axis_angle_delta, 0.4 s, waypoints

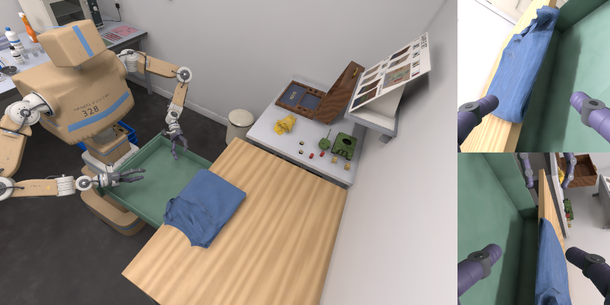R 425 -118 843, 56 80 -21, 34 0 94, 63, tips 0 -40 146, 0 39 147. L 499 92 847, 73 -64 -24, -52 -28 -81, 70, tips 0 44 146, 0 -43 147. Base. Camera 1040 -517 1795, -27 61 -75, 86 50 10

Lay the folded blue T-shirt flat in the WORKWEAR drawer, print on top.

right position: 12.8 2.7 -3.4; rotation: -0.17 0.75 -0.64 2.0; gripper: 6.3; thumb: 0.0 -0.1 0.0; index: 0.0 0.0 0.0
left position: 3.7 -1.5 -3.0; rotation: 0.44 -0.51 -0.74 17.0; thumb: 0.0 0.0 0.0; index: 0.0 0.0 0.0
base: 0.0 0.0 0.0
